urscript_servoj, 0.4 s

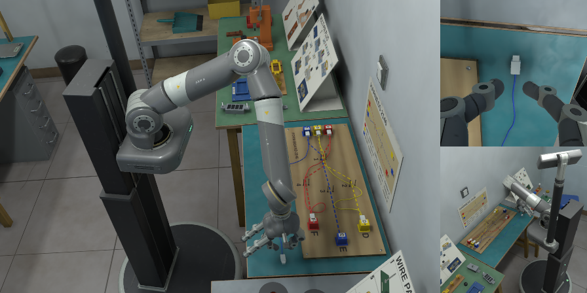R joints -15 60 -49 110 -96 -54 -75, 520 -203 866, 2 3 -100, -98 -22 -2, 25, tips 0 -25 176, 30 124 157, 0 23 178, -30 125 157. Torso joints 855. Base. Camera 620 -1049 2130, -22 70 -68, 97 20 -11
servoj([-0.2586, 1.0545, -0.8593, 1.9250, -1.6694, -0.9461, -1.3041])
rq_move(213)
set_thumb([0.000, -0.025, 0.176])
set_index([0.030, 0.124, 0.157])
set_middle([0.000, 0.023, 0.178])
set_ring([-0.030, 0.125, 0.157])
set_torso([0.855])
set_base([0.000, 0.000, 0.0000])

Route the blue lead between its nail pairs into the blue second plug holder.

servoj([-0.2427, 1.1107, -0.8344, 1.8998, -1.6465, -0.9011, -1.3348])
set_thumb([0.000, -0.026, 0.176])
set_ring([-0.030, 0.126, 0.156])
set_base([0.000, 0.000, 0.0003])
